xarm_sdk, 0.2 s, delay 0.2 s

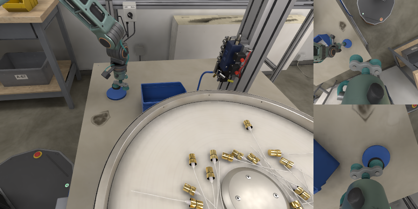R 569 -249 61, -1 2 -100, -40 91 3, 0. L 458 -35 445, 0 0 -100, 0 100 0, 40. Camera 136 -751 594, 59 40 -70, 60 -80 4
right.set_servo_cartesian([568.9, -249.2, 60.9, 178.5, -0.1, -156.2])
right.set_gripper_position(0)
left.set_servo_cartesian([457.7, -35.5, 445.3, -180.0, 0.0, -180.0])
left.set_gripper_position(850)

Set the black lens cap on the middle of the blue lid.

right.set_servo_cartesian([572.8, -239.5, 20.9, 180.2, 0.6, -156.1])
left.set_servo_cartesian([457.7, -35.8, 445.3, -180.0, 0.0, -180.0])
